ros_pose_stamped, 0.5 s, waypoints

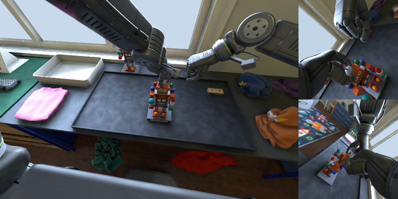R 456 -99 270, 0 9 -100, -2 100 9, 0, tips 29 55 86, 17 35 53, 4 34 53, -8 31 50, -18 32 46. L 458 -4 244, -3 1 -100, -92 40 3, 28, tips 12 -19 104, 20 -60 105, 5 -60 105, -8 -35 51, -18 -33 46. Base. Camera 126 7 555, 61 9 -79, 14 -99 0
right_pose: {position: {x: 0.4557, y: -0.0993, z: 0.2697}, orientation: {x: 0.012, y: -0.999, z: -0.044, w: 0.001}}
right_gripper: {position: 0.0000}
right_thumb: {thumb_x: 0.0293, thumb_y: 0.0545, thumb_z: 0.0856}
right_index: {index_x: 0.0174, index_y: 0.0349, index_z: 0.0530}
right_middle: {middle_x: 0.0041, middle_y: 0.0340, middle_z: 0.0534}
right_ring: {ring_x: -0.0084, ring_y: 0.0312, ring_z: 0.0496}
right_little: {little_x: -0.0182, little_y: 0.0317, little_z: 0.0456}
left_pose: {position: {x: 0.4581, y: -0.0036, z: 0.2438}, orientation: {x: 0.547, y: -0.837, z: -0.010, w: 0.010}}
left_gripper: {position: 0.0282}
left_thumb: {thumb_x: 0.0121, thumb_y: -0.0195, thumb_z: 0.1044}
left_index: {index_x: 0.0196, index_y: -0.0602, index_z: 0.1054}
left_middle: {middle_x: 0.0049, middle_y: -0.0602, middle_z: 0.1048}
left_ring: {ring_x: -0.0085, ring_y: -0.0346, ring_z: 0.0507}
left_little: {little_x: -0.0185, little_y: -0.0330, little_z: 0.0464}
base: {forward: 0.0000, left: 0.0000, turn_left: 0.000}

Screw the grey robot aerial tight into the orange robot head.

right_pose: {position: {x: 0.4563, y: -0.0985, z: 0.2695}, orientation: {x: 0.010, y: -0.999, z: -0.042, w: 0.000}}
right_thumb: {thumb_x: 0.0295, thumb_y: 0.0550, thumb_z: 0.0857}
right_middle: {middle_x: 0.0046, middle_y: 0.0340, middle_z: 0.0535}
right_ring: {ring_x: -0.0086, ring_y: 0.0308, ring_z: 0.0499}
right_little: {little_x: -0.0179, little_y: 0.0312, little_z: 0.0463}
left_pose: {position: {x: 0.4600, y: -0.0022, z: 0.2454}, orientation: {x: 0.868, y: -0.496, z: -0.002, w: 0.003}}
left_gripper: {position: 0.0211}
left_thumb: {thumb_x: 0.0121, thumb_y: -0.0229, thumb_z: 0.1044}
left_index: {index_x: 0.0196, index_y: -0.0570, index_z: 0.1054}
left_middle: {middle_x: 0.0049, middle_y: -0.0582, middle_z: 0.1048}
left_ring: {ring_x: -0.0084, ring_y: -0.0337, ring_z: 0.0557}
left_little: {little_x: -0.0179, little_y: -0.0329, little_z: 0.0494}
base: {forward: -0.0004, left: 0.0001, turn_left: 0.000}
